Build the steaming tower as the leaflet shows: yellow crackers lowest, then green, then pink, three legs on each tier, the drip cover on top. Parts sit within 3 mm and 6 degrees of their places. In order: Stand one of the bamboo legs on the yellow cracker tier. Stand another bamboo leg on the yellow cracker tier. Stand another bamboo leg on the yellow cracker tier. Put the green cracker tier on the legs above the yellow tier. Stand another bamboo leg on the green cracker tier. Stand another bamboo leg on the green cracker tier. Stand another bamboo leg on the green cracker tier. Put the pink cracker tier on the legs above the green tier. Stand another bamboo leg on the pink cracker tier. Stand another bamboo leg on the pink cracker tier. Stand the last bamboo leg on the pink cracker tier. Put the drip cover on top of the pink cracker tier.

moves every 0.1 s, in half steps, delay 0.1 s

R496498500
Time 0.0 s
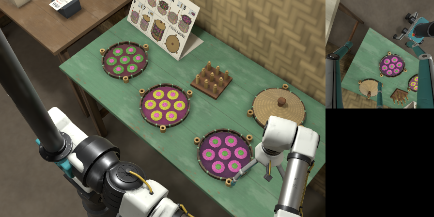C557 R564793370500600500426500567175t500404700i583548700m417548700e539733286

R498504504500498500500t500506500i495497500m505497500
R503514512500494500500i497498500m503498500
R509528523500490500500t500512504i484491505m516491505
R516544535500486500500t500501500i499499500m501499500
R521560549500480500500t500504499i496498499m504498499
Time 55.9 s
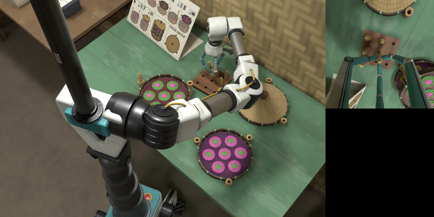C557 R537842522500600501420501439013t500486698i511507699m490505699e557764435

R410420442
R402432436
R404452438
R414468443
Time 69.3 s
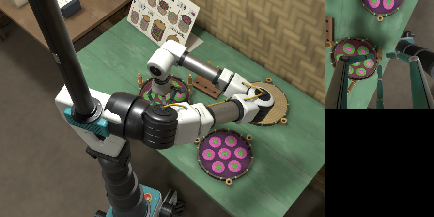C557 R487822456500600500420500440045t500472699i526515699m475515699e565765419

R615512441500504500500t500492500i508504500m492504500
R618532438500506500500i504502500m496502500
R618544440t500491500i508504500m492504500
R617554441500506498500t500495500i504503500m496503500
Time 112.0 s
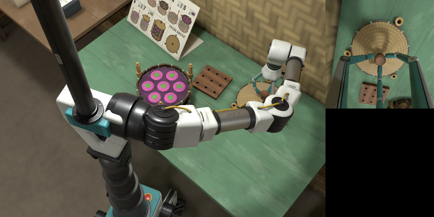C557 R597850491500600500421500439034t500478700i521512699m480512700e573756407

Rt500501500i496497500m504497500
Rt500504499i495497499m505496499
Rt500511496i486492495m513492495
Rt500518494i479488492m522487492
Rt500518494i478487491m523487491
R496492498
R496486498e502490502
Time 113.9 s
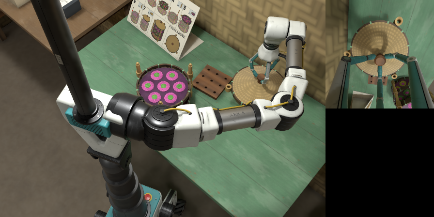C557 R585815491501600501411501455030t500480699i519511699m481512699e577742402

R406398498498520502500
R400404498498520502500i478489492
R392410499500520500500
R386416499500520500500
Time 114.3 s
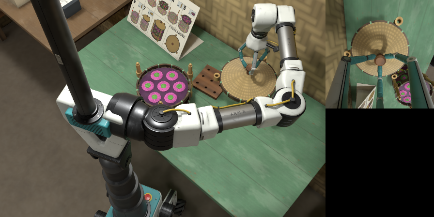C557 R568798491500600501406501467030t500480699i518512699m481512699e577738403

R382422499500520500500
R380428500498520500500
R378436500498520502500
R374440500498520502500e489478543
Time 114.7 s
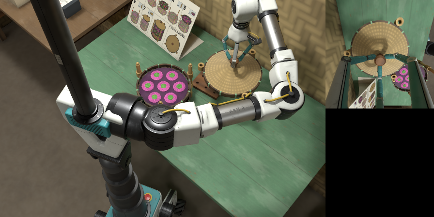C557 R551788492501600500403501476030t500480699i518512699m481511699e576736409

R372446498500522502500e489464541
R368450498500520500500e485458547
R368456498500520500500i479487492
R366462498500520500500
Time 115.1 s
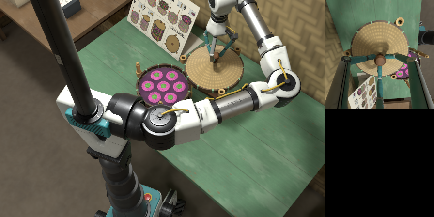C557 R531780492501600501401501487030t500480699i518512699m481511699e573730417

R366470500500520502500
R364476499498520502500
R362484499498520502500e464448562
R362494499500520500500e460442563
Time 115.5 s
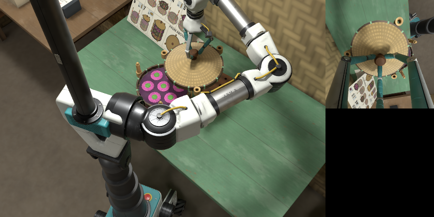C557 R510776492500600500400500499030t500480699i519511699m481512699e567727430

R366506498500518500500e458456563
R374522498500514502500e454488565
R392536499
R418550499
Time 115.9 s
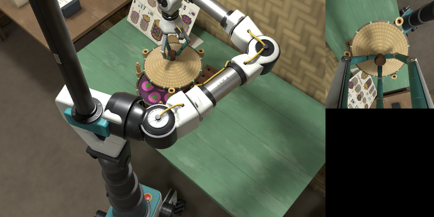C557 R488780493500600500400500507030t500480699i519511699m481512699e559721441

R446550497
R470546496
R486532497
R494518498
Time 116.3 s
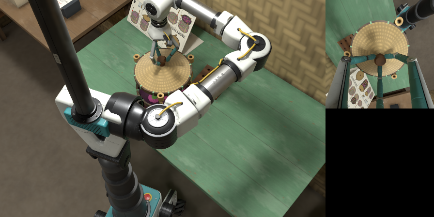C557 R483787492500600500400500507030t500480699i519511699m481512699e557725445

R496506498
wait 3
R496498498
R498502498502502500500
R498506498
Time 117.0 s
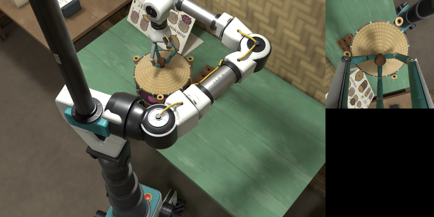C557 R483788492500600500400500508030t500480699i519511699m481512699e557726445

R498510498
R498512500
R498512500
R498512498
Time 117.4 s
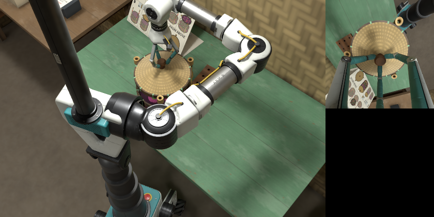C557 R483791493500600501400500508030t500480699i519511699m481512699e557727444

R498512498
R498512498
R496512498
R496510498
